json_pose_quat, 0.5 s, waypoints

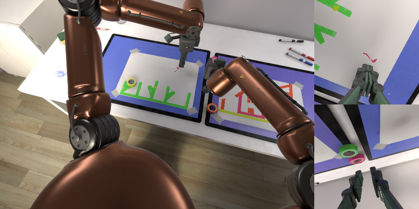R 734 349 832, 61 59 -53, -70 72 0, 21. L 610 437 807, 0 0 -100, 59 81 0, 0. Camera 236 53 1413, 22 37 -90, 86 -51 0
{"right": {"position": [0.734, 0.349, 0.832], "rotation": [0.450, -0.329, 0.810, 0.181], "gripper": 0.021}, "left": {"position": [0.610, 0.437, 0.807], "rotation": [0.001, -0.308, -0.951, 0.001], "gripper": 0.000}}

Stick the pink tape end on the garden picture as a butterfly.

{"right": {"rotation": [0.450, -0.328, 0.811, 0.181]}, "left": {"position": [0.599, 0.451, 0.797], "rotation": [0.002, -0.386, -0.923, 0.002]}}
